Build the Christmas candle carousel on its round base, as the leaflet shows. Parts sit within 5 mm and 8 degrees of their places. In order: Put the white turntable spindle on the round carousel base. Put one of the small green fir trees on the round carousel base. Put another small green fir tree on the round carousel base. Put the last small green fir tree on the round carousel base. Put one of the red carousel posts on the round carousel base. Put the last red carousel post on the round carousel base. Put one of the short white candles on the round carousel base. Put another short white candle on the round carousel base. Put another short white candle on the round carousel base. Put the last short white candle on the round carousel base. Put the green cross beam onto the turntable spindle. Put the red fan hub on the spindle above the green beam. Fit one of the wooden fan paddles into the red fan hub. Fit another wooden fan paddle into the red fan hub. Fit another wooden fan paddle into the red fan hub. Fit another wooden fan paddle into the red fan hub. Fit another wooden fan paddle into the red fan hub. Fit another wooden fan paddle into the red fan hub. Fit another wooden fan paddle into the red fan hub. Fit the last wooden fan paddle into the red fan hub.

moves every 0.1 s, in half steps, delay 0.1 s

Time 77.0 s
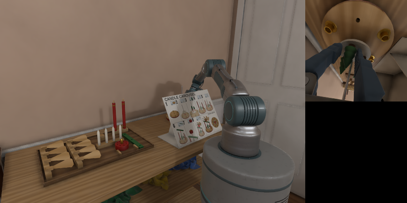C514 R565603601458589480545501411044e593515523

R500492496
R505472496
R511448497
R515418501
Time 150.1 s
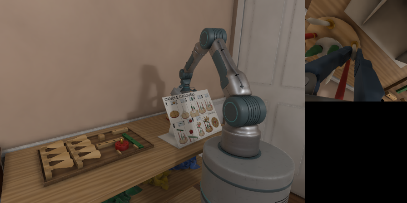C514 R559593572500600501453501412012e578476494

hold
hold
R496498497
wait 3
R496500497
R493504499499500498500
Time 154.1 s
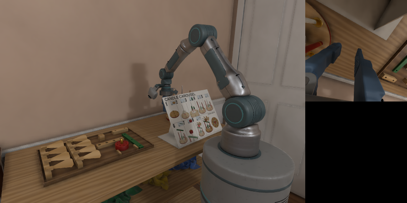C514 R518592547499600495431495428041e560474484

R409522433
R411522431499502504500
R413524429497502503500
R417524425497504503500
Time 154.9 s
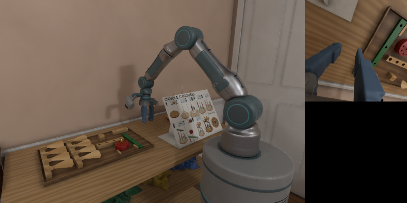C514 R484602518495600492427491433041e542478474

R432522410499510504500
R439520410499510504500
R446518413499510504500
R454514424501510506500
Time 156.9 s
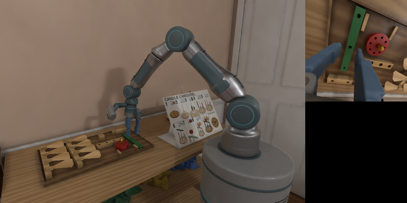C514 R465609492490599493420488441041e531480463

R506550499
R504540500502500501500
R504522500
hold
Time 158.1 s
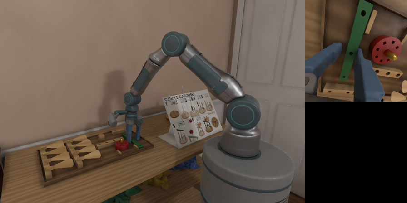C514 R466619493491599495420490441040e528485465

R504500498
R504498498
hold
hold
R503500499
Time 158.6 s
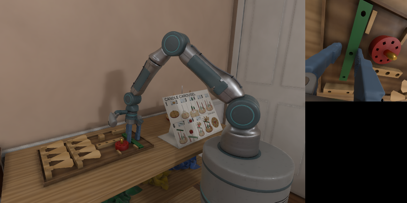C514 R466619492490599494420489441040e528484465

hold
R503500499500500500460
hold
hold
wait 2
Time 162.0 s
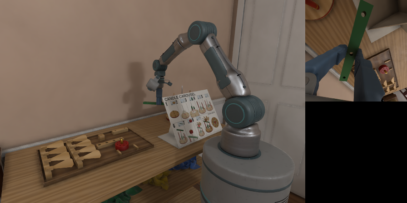C514 R515574547498599490491490401025e562471480

R582454567500464498500
R585454566500464498500
R584454563502464498500
R587454562502464500500
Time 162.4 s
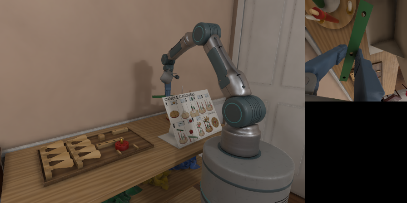C514 R532566561501599489516489402025e568472485

R587454560502464498500
R590454559502464498500
R590454557502464498500
R591454554500464500500
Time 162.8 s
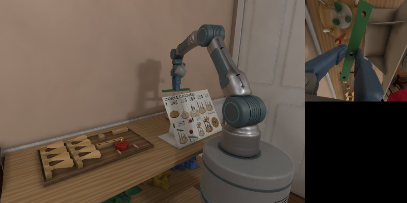C514 R550557573503600491540490409025e575474490

R588456551501466498500
R583460545503468499500
R564480533503476499500
R544498519501484498500
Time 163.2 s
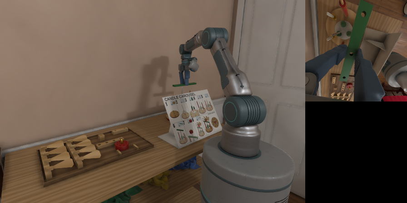C514 R566550582505600492559491420025e581476495

R521506509501492498500
hold
R498498496
hold
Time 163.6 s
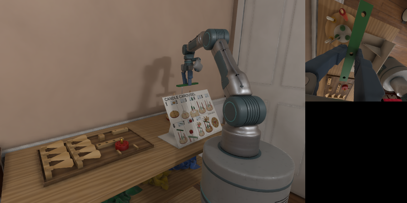C514 R569551584506600493562491422025e582477496

hold
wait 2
R496498495
hold
R496496495
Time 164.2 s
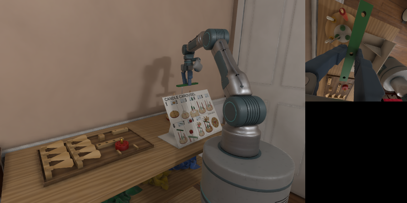C514 R568551584506600492561491422025e582477496

hold
hold
hold
R489498516
R476498535
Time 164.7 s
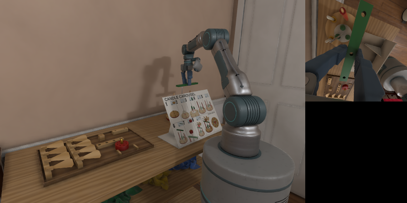C514 R568551585505600493561491422025e581478497

R470502547
R471500546
R479498534
R484496523
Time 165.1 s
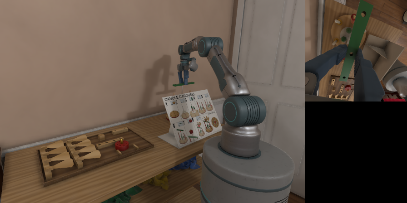C514 R562551594506600492561490422025e578488506

R488496514
R490498510
hold
hold
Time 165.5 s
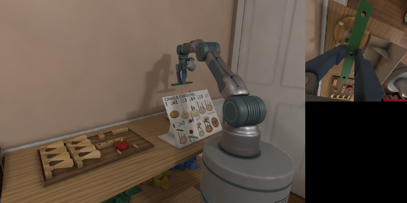C514 R561551597506600492561490422025e577493509

hold
hold
hold
R498500496
R498504496
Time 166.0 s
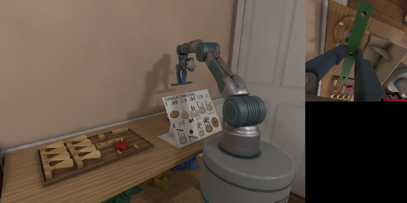C514 R561551597505600492561491422025e577493509

R498512496
R501520496
R503526492500498500500
R504526491
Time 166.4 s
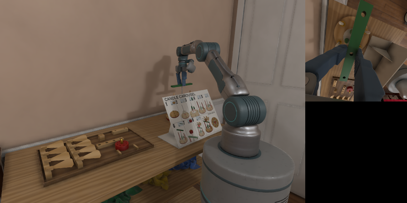C514 R561555597506600492562491422025e577492509

R504526488
R504526488
R501524491
R501520496
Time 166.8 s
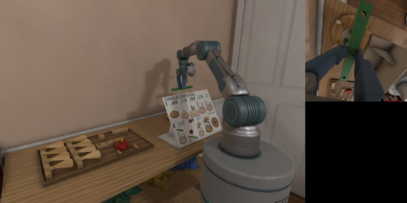C514 R561561595506600492562491422025e577490507

R500518497
R500516497
R498514496
R498512496
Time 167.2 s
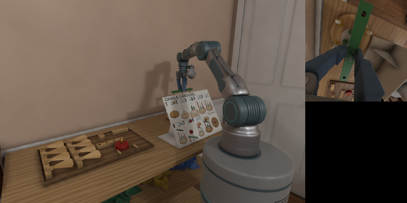C514 R561565595506600492562491422025e577491508

R499512494
R501514496
R500514497
R500514497
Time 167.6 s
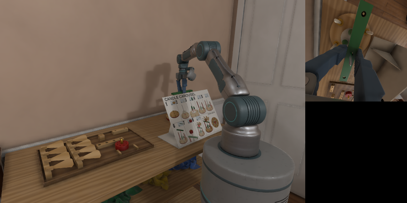C514 R561569595506600492562491422025e577491508

R500508497
hold
hold
R500500497501500498515
hold
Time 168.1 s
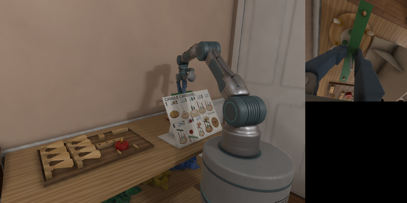C514 R561570595505600493562491422025e577491508

hold
hold
R501484496
R502460494
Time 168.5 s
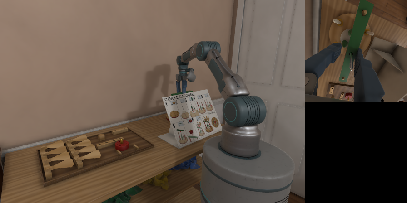C514 R561570595506600493562491422040e577491508

R502430494
R502406494
R491402489500504500500
R473412479500508500500
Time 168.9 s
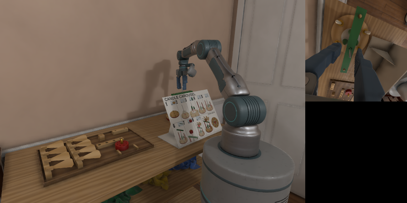C514 R562556595506600493562491422040e577489506

R448448459500514500500
R425492440502520501500
R411528427501524503500
R408540423501526503500
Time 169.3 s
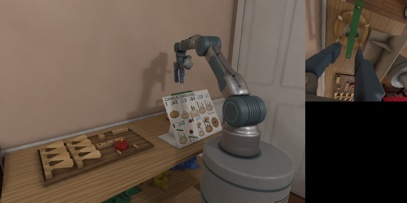C514 R550549586505600493553492416040e573481498

R411542424501526503500
R413540421502526501500
R415538419502526501500
R415540418501526503500
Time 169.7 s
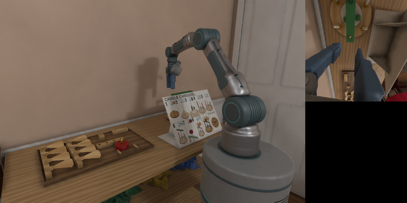C514 R533558571503600494537493407040e567475489

R417540417501526503500
R419540416501526502500
R421538414502526502500
R422538413502526502500
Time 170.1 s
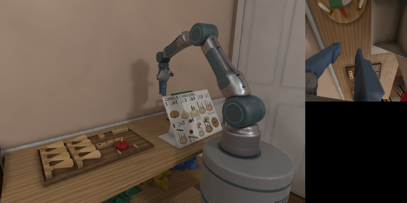C514 R516566555501600495519495402040e561472481

R425538413502524502500
R426540411500524502500
R427540410500526502500
R429540409502526502500
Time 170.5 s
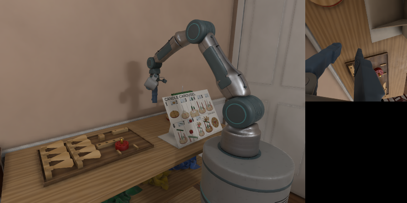C514 R500575538500600496502496400040e554470474

R431538408502524502500
R433538407502524502500
R433538407500526500500
R435540407500526500500
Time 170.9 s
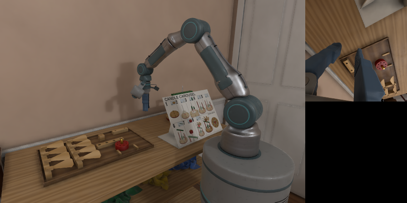C514 R486583520499600498484498401040e547471467

R438538405500524502500
R439538404502524501500
R440536403502524501500
R442538402501524502500
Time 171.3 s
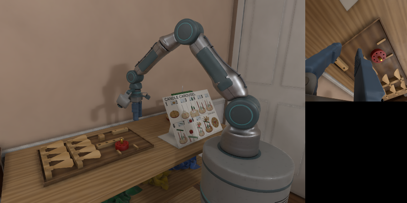C514 R472592501500600500467499406040e538474460

R443538402501524502500
R446538404501524502500
R451532412500522500500
R463526429500518500500
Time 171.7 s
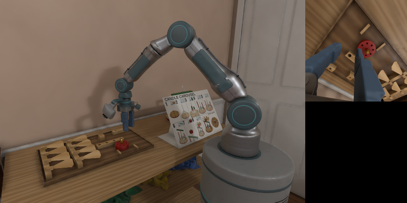C514 R460600481500600501451501413040e529478452

R476516454501512502500
R490506480499504503500
R500498496
hold
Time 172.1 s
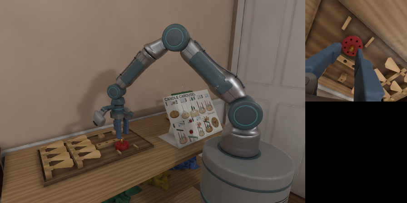C514 R456603473500600501445501416040e527479450

hold
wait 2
R504496500
R506496501
R506496501
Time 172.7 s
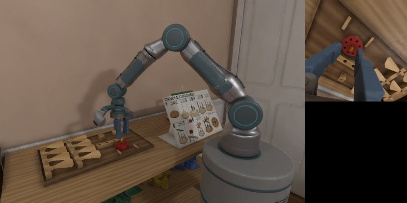C514 R456603473499600501446500416040e527479450

hold
hold
R503520501500500500492
R504540502
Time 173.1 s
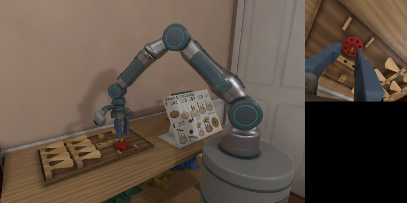C514 R456604474499600501446500416040e527480450

R505548504
R505536504
R504518502
R503504501
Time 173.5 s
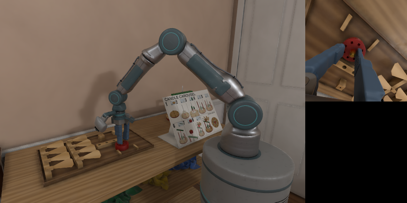C514 R457612475500600500446500416032e523484452

hold
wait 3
R503498498500500500468
hold
hold
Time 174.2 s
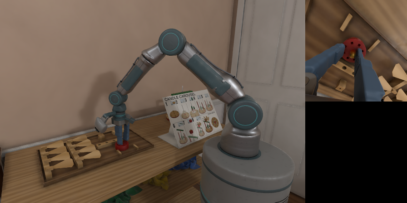C514 R457612474500600501446500416023e523484452

hold
hold
hold
R505482504
R508456509
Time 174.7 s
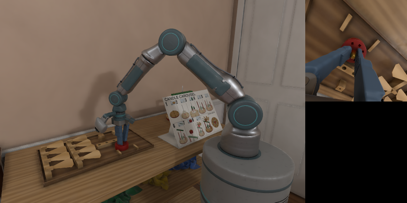C514 R457612475500600501446500416015e523483452

R521438529
R544436557
R559440581
R565442589
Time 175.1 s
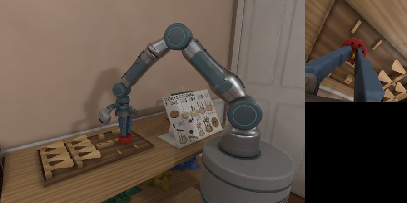C514 R464600485499600500446500416015e532476455

R564444587500498500500
R564444587
R564442587
R565442587501500497500
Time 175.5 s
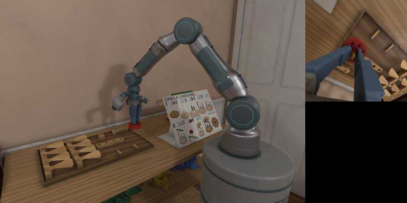C514 R476589502499600500447499416015e543471461

R565444587501498497500
R563444588
R563444588
R564444587
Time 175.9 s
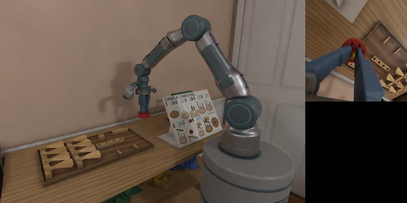C514 R489578520499600500447499415015e552468465

R564444587502498499500
R565444589
R564444588
R565444587
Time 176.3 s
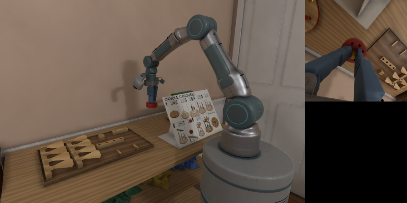C514 R502568538499600500448500415015e558467471

R565444587
R565444587502498499500
R564446585
R563446586
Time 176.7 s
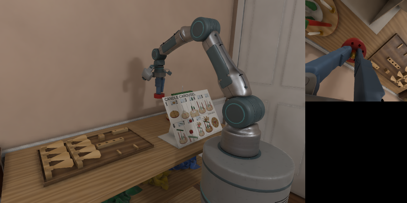C514 R514557555499600500449500414015e563469477

R564446588
R566446587499498498500
R569450585
R575456583
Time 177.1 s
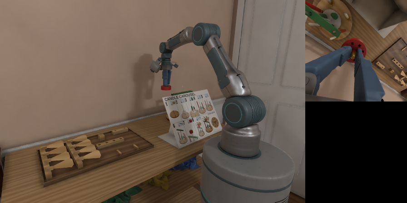C514 R527546573500600499450499414015e567474487

R582466580502500499500
R586474575
R577488559
R556508541
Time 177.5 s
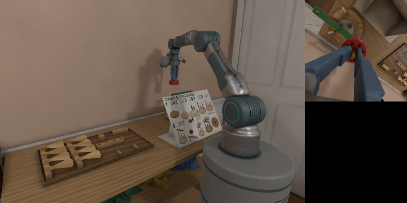C514 R544541588500600499450499413015e572481498

R533516520
hold
hold
R499496494
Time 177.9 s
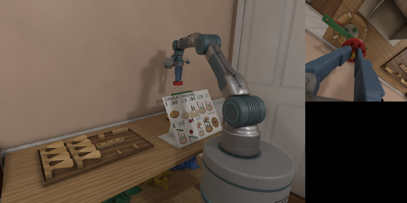C514 R548544591500600500450500413015e574483500

hold
R503498498
R523498508501500502500
R542500517
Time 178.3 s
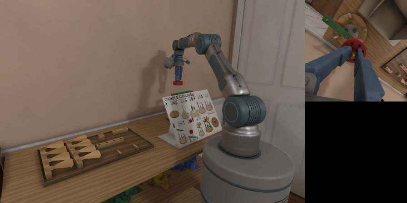C514 R550544592500600500450500413015e574483500

R554502522502500503500
R548502519
R528504509503498501500
R510506501
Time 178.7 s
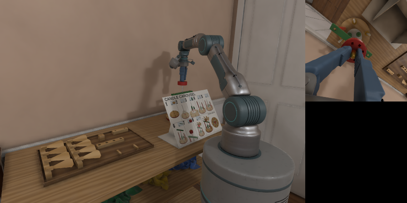C514 R559545596498600501450500413015e579484502

R498510497
R498514497
R500518500
R501520502
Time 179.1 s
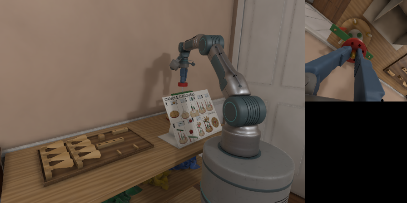C514 R559548596499600501451500413015e579484502

R500520500
R501518497
R500508496
hold
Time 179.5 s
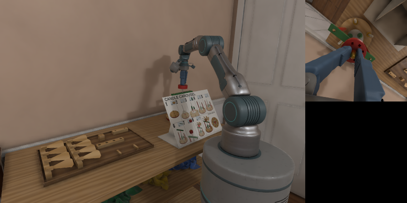C514 R559552597499600501451500413015e579485503

hold
hold
hold
R497498495
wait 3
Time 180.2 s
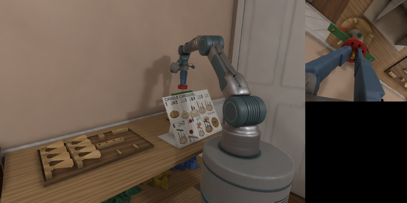C514 R558552596499600501451500413015e579484502

R500498496500500500537
hold
hold
hold
hold
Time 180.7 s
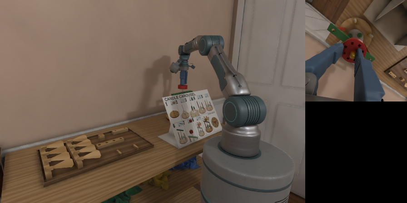C514 R558552596499600501451500413052e579484502

hold
R498494497
R497476495
R495452491500502500500
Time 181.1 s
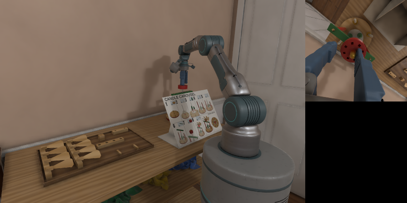C514 R558551596499600501451500413052e579484502

R485432478500506500500
R472430463497510499500
R448462440496518500500
R432504420493526500500
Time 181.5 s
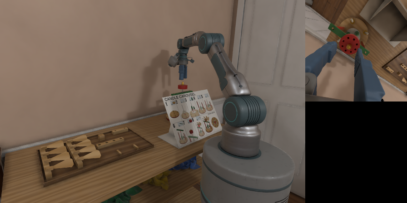C514 R553540590498600500444499417052e577480498

R424532409493530500500
R422536408493530500500
R423536408493528501500
R422536408491528503500
